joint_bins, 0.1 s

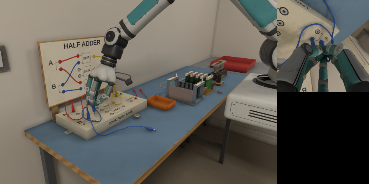R joints -26 36 95 30 36 -69, 603 343 122, 12 38 -92, 30 87 40, 6, tips 0 -8 146, 7 1 144, 7 11 149, -7 11 149, -7 1 144. Torso joints 714. Base. Camera 28 830 440, 56 -75 -35, -80 -61 1

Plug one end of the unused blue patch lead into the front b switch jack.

128 128 129 129 127 127 0 128 128 128 128 128 128 128 128 128 128 128 128 128 128 128 128 128 128 128
